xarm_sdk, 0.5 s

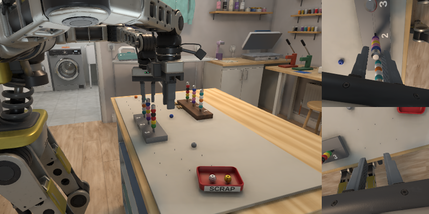R 421 -259 1017, 1 0 -100, -5 -100 0, 30. L 421 -20 957, 0 0 -100, -95 32 0, 25. Base. Camera 228 -818 1213, 28 90 -33, 96 -29 0
right.set_servo_cartesian([421.4, -259.4, 1016.8, -179.9, -0.3, -2.9])
right.set_gripper_position(234)
left.set_servo_cartesian([420.8, -19.5, 956.7, 180.0, 0.1, -108.5])
left.set_gripper_position(191)
base.move(0.0, 0.0, 0.0)

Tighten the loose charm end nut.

right.set_servo_cartesian([421.1, -259.5, 1016.1, -179.9, -0.3, -2.9])
left.set_servo_cartesian([420.5, -19.6, 956.0, 180.0, 0.3, -90.3])
left.set_gripper_position(0)
